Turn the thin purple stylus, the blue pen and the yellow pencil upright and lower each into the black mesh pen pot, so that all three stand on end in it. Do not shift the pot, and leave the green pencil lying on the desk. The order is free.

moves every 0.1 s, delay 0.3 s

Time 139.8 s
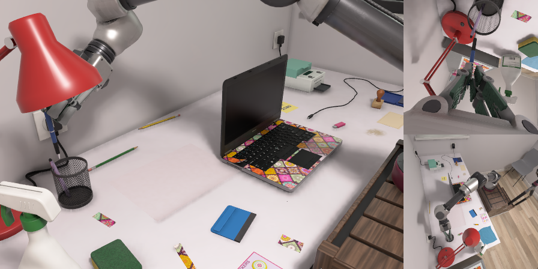C529 R426587421451561437580503440009

hold
R503502502498499498500
R504506504496497496500
R503514508493496493500
R501520510491495491500
R502529508493496493500
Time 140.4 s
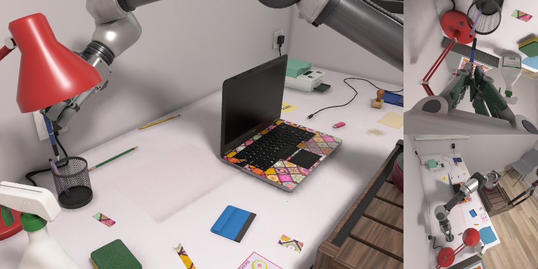C529 R426588420452561437580502441009

R503534504
R503534500
R502533501
R502528500500500500500
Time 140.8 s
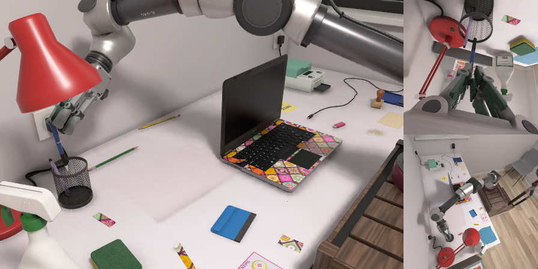C529 R426596424462559428583487446009

R501521500
R501513500
R501507500
R501503500
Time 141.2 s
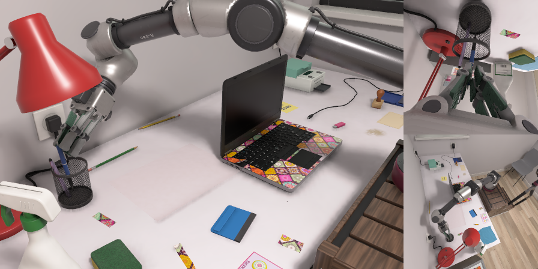C529 R427610424463558428583487446009

R501500499500500500511
hold
hold
hold
